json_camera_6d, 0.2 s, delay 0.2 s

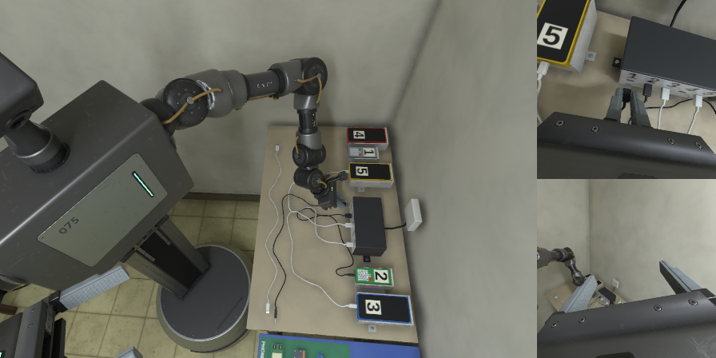R -161 147 344, 86 -43 26, 45 44 -78, 110. L 264 86 1138, 65 43 62, -8 86 -51, 15. Base. Camera 1104, -7 -51 -86
{"right": {"position": [-0.161, 0.147, 0.344], "rotation": [-0.219, -0.791, -0.572, 0.453, 0.436, -0.777], "gripper": 0.110}, "left": {"position": [0.264, 0.086, 1.138], "rotation": [0.752, -0.281, -0.596, -0.081, 0.858, -0.507], "gripper": 0.015}, "base": [0.000, 0.000, 0.000]}

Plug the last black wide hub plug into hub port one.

{"right": {"position": [-0.161, 0.147, 0.344], "rotation": [-0.219, -0.791, -0.572, 0.453, 0.436, -0.777], "gripper": 0.110}, "left": {"position": [0.271, 0.095, 1.143], "rotation": [0.752, -0.282, -0.596, -0.080, 0.858, -0.507], "gripper": 0.000}, "base": [0.000, 0.000, 0.000]}
